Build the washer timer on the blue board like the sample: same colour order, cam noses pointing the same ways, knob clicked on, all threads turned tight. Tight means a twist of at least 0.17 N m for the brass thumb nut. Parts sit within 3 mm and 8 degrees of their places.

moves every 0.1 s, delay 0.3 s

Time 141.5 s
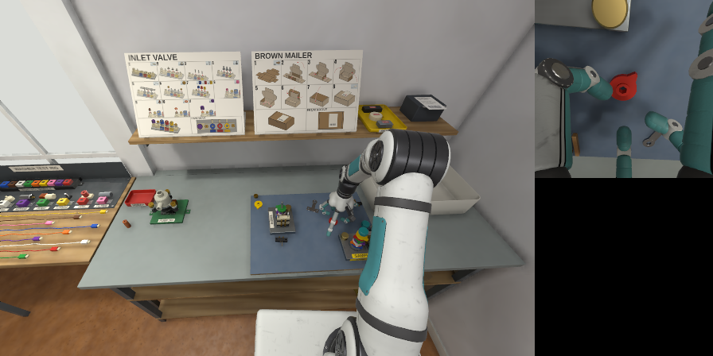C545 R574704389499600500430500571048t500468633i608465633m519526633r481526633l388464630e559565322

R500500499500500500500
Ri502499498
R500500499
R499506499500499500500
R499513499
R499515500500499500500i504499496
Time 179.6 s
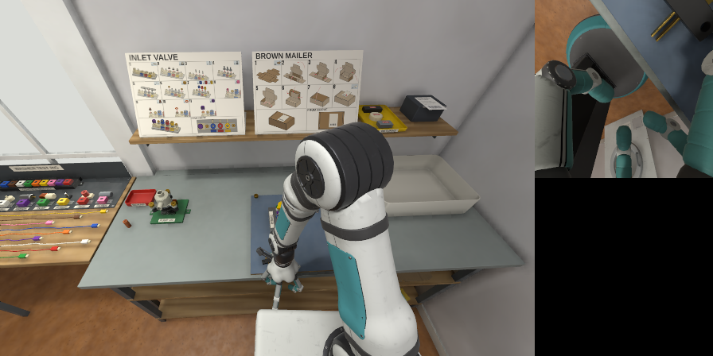C545 R512711321505599485600496501044t500470632i613463629m518524633r482525632l387463629e522551304

R500492500500493501500t500503500m497497500r502497500
R500487501500485502500t500502500i499500501m499499500r500499500
R498486503500471505500t500504499i496501504m498497499r502498499l502501502
R497489506499457507500t500501500i500500501m499499500r501499500l500501500
R496493509499450507500m499499500
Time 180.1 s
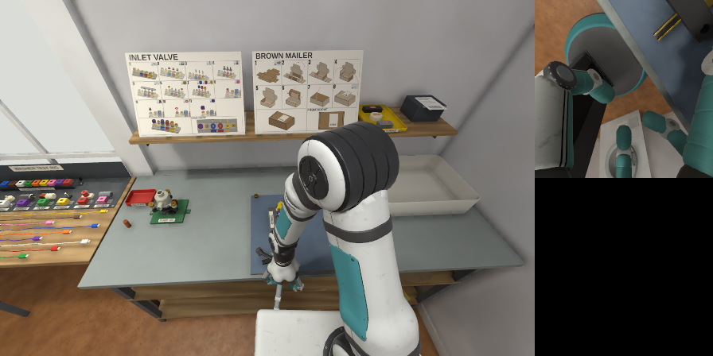C545 R512709321505599486600497509041t500472632i613463629m517523633r483524632l387463629e523550302

R495496509499449507500t500502499i499501501m498498499r502498499l501500501
R495497508500448507500t500500501i501500499m500499500r501499500l499499499
R496498507500448507500t500501499i501500499m499499499l501500500
R496498507500448507500t500499501i503499497m500500501l500500499
R497498507500447506500l499500499
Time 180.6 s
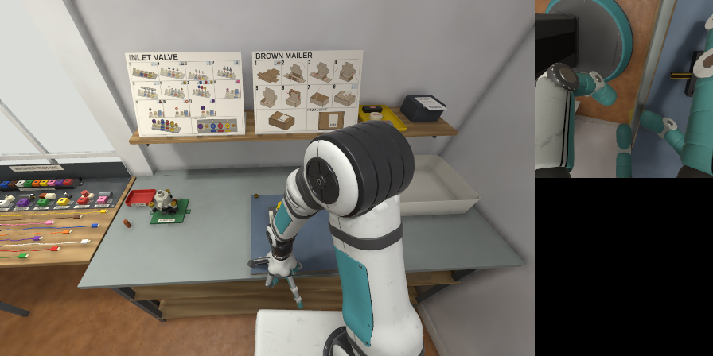C545 R510705325504599488561507579036t500475632i611464631m515521632r484522632l388464630e525548299

R497499507500447506500l498499498
R496499506500448505500
R496499506500448505500l496499496
R497499506500447505500
R497499506500447505500
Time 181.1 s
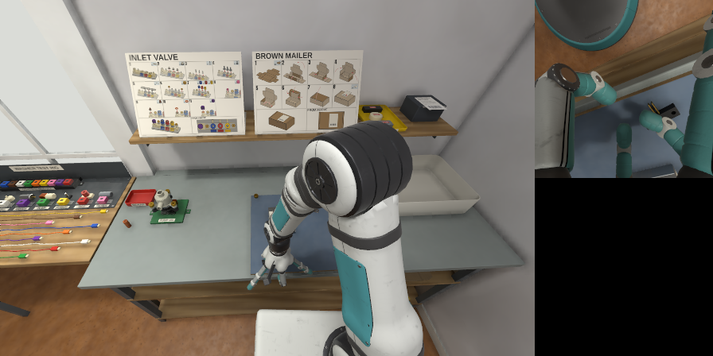C545 R507704329503600491467510594036t500474633i611464631m515521633r485522632l390464632e524548299

R497499507501448504500
R496499507501448504500
R496499506501447504500
R496500506501447504500
R497500507501447503500
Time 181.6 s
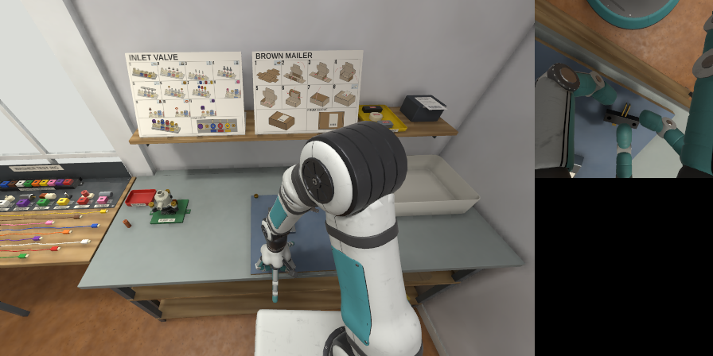C545 R505704333502600494403504525036t500474633i611464631m515521633r485522632l389464631e524549300

R497500507501448502500
R496500507501448502500
R496501508501447502500
R496502508501448502500
R495503508502450502500
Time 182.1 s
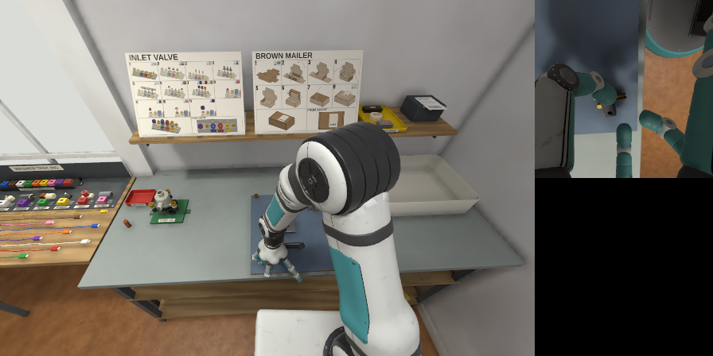C545 R502704337501600496426499433036t500474633i611464631m515521633r485522632l389464631e523550301

R496504507502454502500
R498505505501464501500
R499505503501476500500
R500503501501488500500
R501501499500496500500
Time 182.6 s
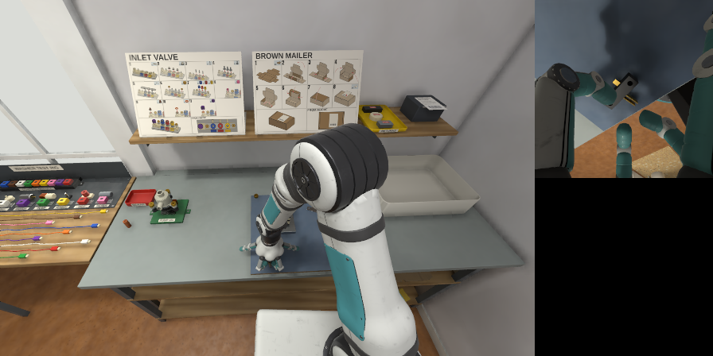C545 R500706342500600499507499400036t500474633i611464631m515521633r485522632l389464631e521552303

hold
R501499499
R501500499
R501506499500500501500
R501513499500499501500
R501514499
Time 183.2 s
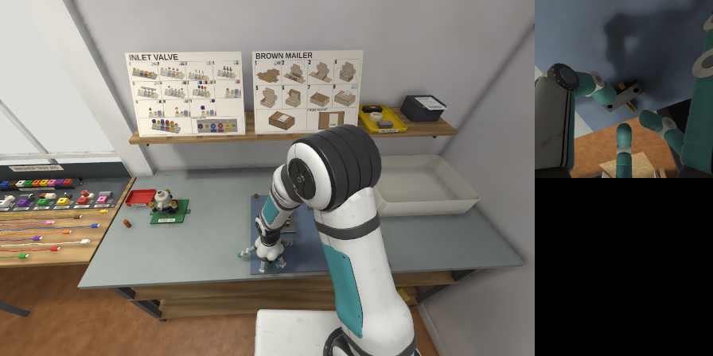C545 R499708343501600500524500403036t500474633i611464631m515521633r485522632l389464631e520553305

R500512499
R501506499
R501501499
hold
hold
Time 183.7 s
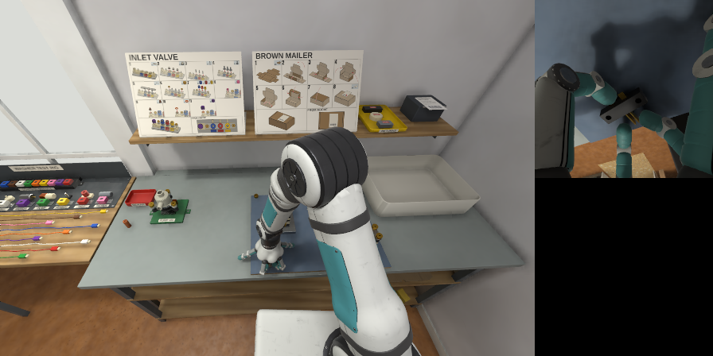C545 R499714342500600499524499403036t500474633i611464631m515521633r485522632l389464631e518557309

Rt500502500i502499498m499498500r500499501l498499498
Rt500505500m497495500r502496501
Rt500509500m495493500r504493501
Rt500510500m493491500r506492500
Rt500505500m496495500r507491500
Rt500505500r504495499
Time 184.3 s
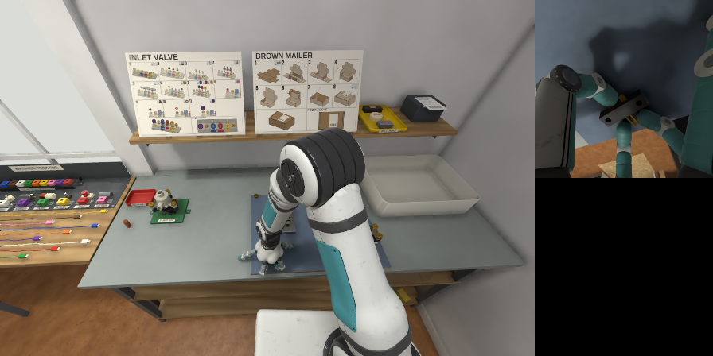C545 R499714343500600500524500403030t500477633i612464630m513518633r485520633l389464631e518557309

Rt500501499m498497497r501499498
R501500499t500503497i499500501m497496496r502498496l500500499
Rt500505496i496501504m496494495r503496495l503501502
Ri493503506m495494495l506502505
R501498499i493503506l506502505
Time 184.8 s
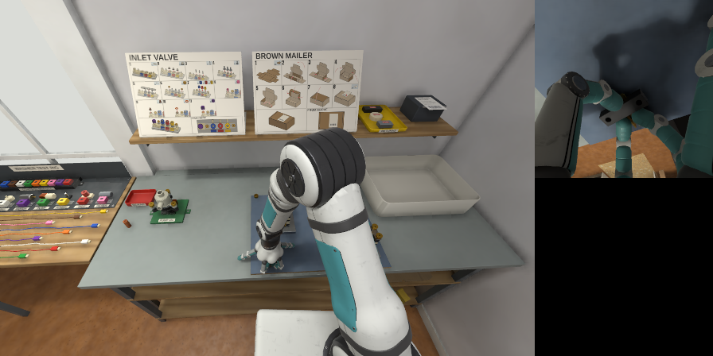C545 R499714343500600500524500403017t500484633i612463630m510513634r490514633l389464631e518557309

R501494499i494502505l504501503
R501489499i494502505l502501502
R501483499501503500500i494502504l501500501
R501478499500508500500
R501472500500519500500
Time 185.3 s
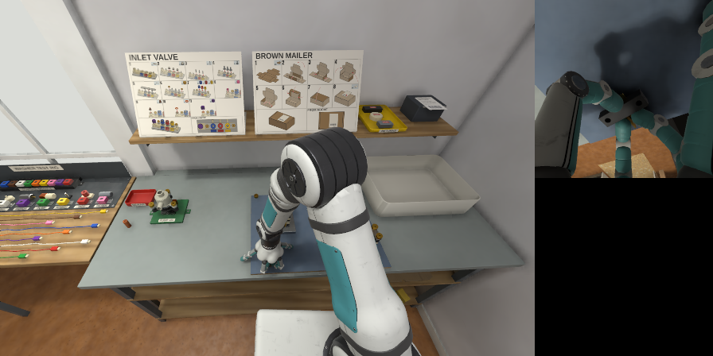C545 R499713342500600500524500403017t500485632i605466636m510513634r489513633l399467639e518556308

R501469502500530500500i495501503l501500500
R502468503500538500500i494502503r504497497
R503470504500541500500
R504472506499543500500i496501502
R504474508499543500500i496501502
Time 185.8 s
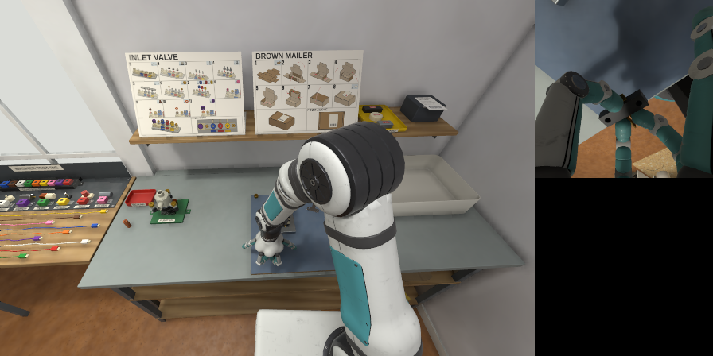C545 R500698343500600500482500402017t500485632i596469642m510513634r489513633l403468642e524547297

R505477511500544500500
R506479513500544500500
R508481514500545500500
R508484516500545500500
R509487519500545500500
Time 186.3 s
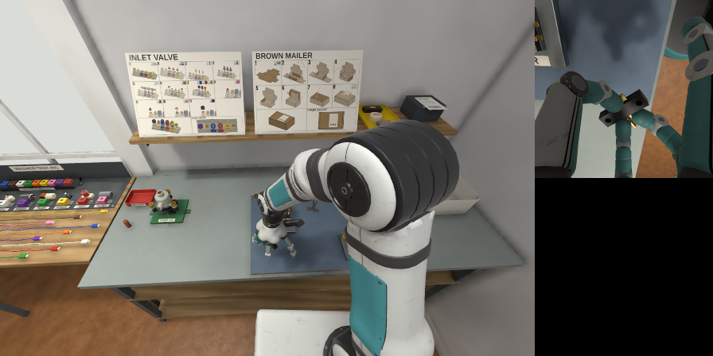C545 R502684349500600500416500445017t500485632i590471645m510513634r490513633l405469643e530543290

R509490520500545500500
R510494521500544500500
R510497522500544500500
R511498523500544500500
R511499523500544500500
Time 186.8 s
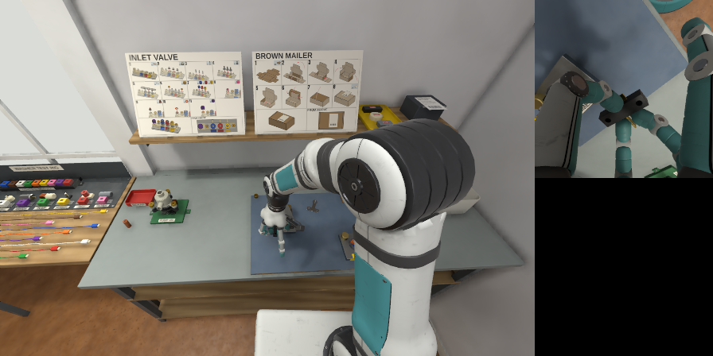C545 R505678358499600500402499518017t500485632i590471645m510513634r490513633l405469643e532543291

R511500524500543500500
R511501525500542500500
R512502526501539499500
R512504525501535499500
R509506518500526500500
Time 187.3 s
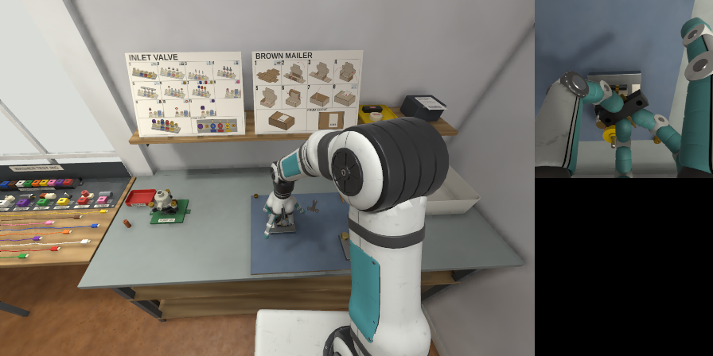C545 R511678371500600500445500584017t500485632i590471645m510513634r490513633l405469643e533546299

R506507511500516501500
R504505505501508500500
hold
hold
hold
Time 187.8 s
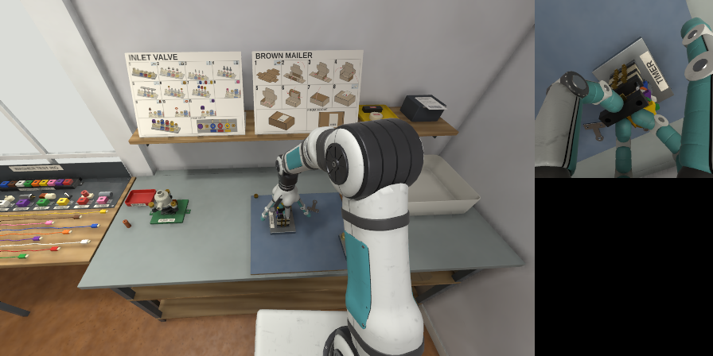C545 R515682381500600500492500600017t500485632i590471645m510513634r490513633l405469643e533551307

R500502499501500502500
R500506499501499503500
R500507499
R500506499
R500504499
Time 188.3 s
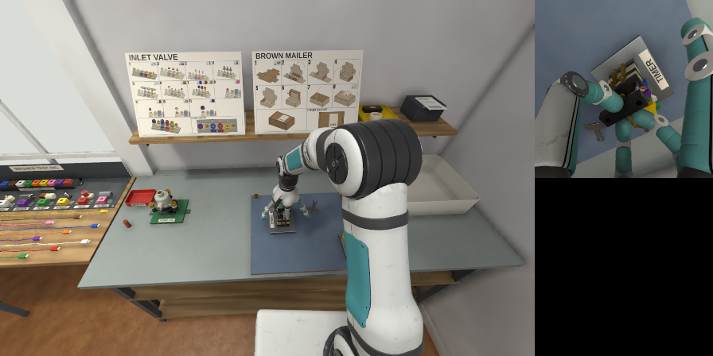C545 R515683382498600501492499600017t500485632i590471645m510513634r490513633l405469643e533552308

R501501499r505497497
hold
hold
R501506499
R501512499
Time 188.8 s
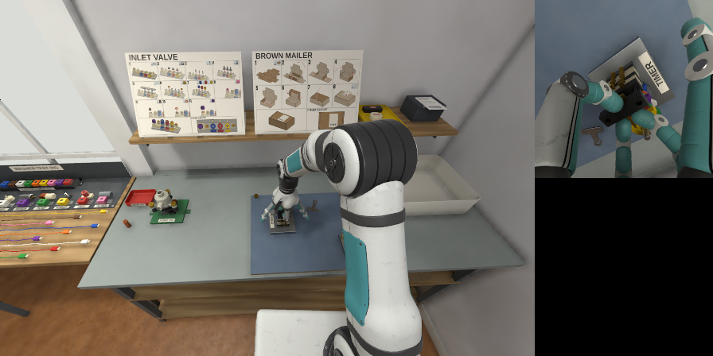C545 R515685382498600501492499600017t500485632i590471645m510513634r490514633l405469643e533553309

R501509499
R501502499
hold
hold
Rt500503498m495496496r504498497l496499497
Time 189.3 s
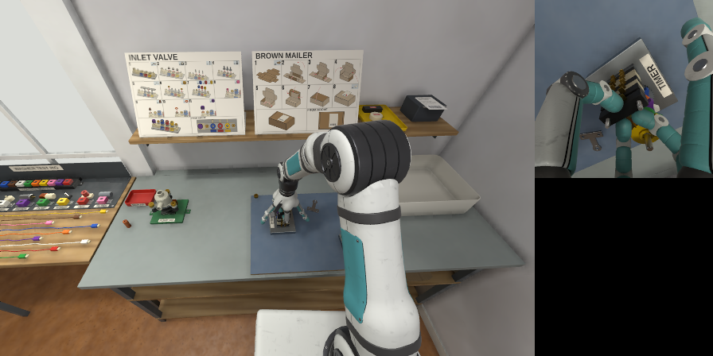C545 R515689382498600501492499600017t500485632i590471645m510513634r490514633l405469643e533554311

R501498499t500501499m498498498r501499499l499500499
Rt500499500m500501500r500501500l499500500
R501496499m501501500
R503488500500501500500t500499500r499501500
R508480502500502500500t500499500m501501500r499501500
R524481508500505499500t500496500i504499498m502503500r498503500l496499498
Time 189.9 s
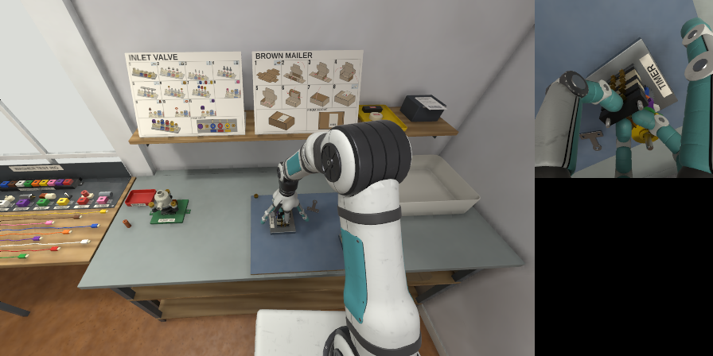C545 R515689382498600501492499600018t500484632i590471645m510514634r489514633l407470644e533554311

R540488515499508498500t500494500i513496492m503504499r497504500l490497493
R549494518499511498500i513496492l489496492
R550497518499513497500i513496492m501502499r499502499l492497494
R549499518499514496500i511497492l490497492
R549499518499515496500i509497493
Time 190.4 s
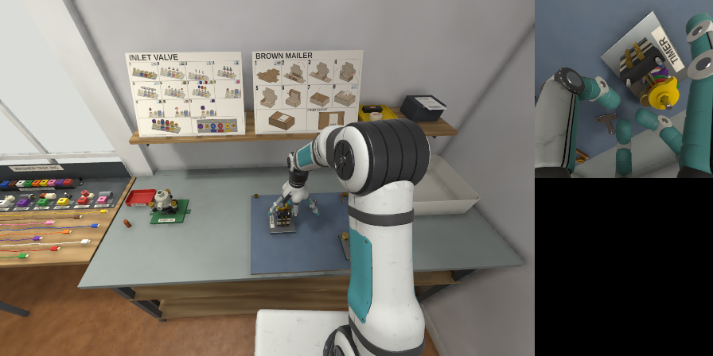C545 R527682387500600500501500600027t500479632i597469641m513517633r487517633l400468640e537552309

R549501518500516496500l494498494
R549502518500516495500
R548506517500516495500i503499497l496499496
R546512517500515495500l498499498
R543520516501514496500
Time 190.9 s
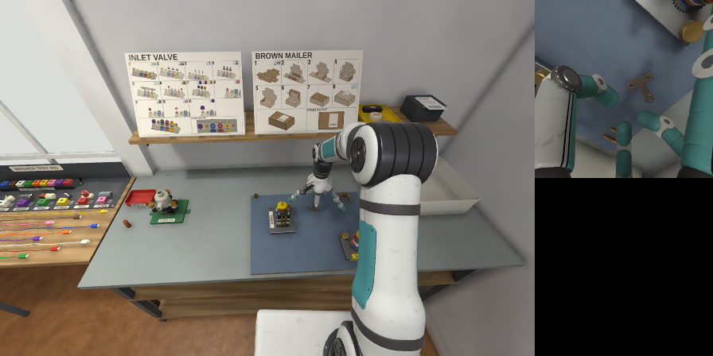C545 R553682397506600498529500596030t500477632i611464631m513518633r487518632l390465632e546557316

R539528514501514496500l498499498
R530534511501512496500i502499498l496499496
R520537507501509497500
R510532503501506498500
R504522500501504498500i501500499l498499498
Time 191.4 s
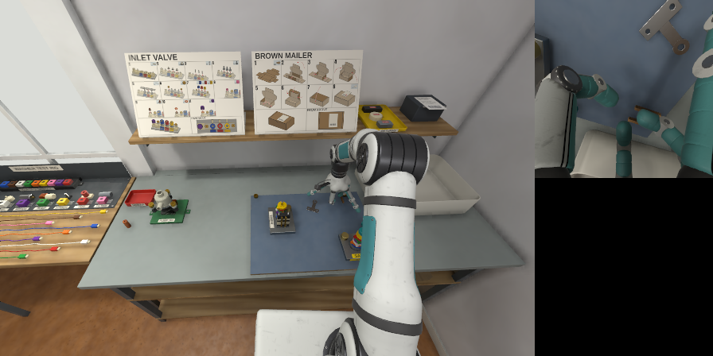C545 R577695406513599495555497583030t500477632i611464631m513518633r487519632l391464633e556571328

R501510499
R500503499
Rl496499496
Ri502499498
hold
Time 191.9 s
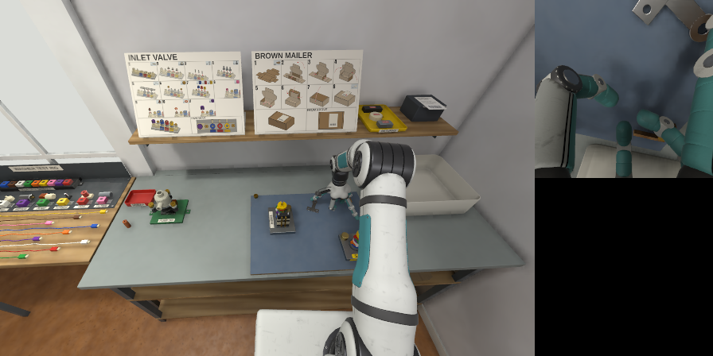C545 R580705407515599495560495579030t500477632i612464630m513518633r487519632l391464633e557578333

hold
Ri501500499
R500498499
hold
hold
hold
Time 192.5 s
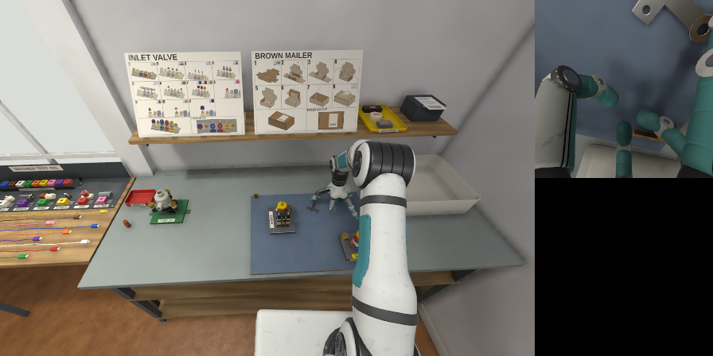C545 R580705407515599495560495580030t500477632i613463629m513518633r487519632l390465632e557578333

R500507499
R499515499
R499516499500500501500
R500512499
R501506499
R502501498
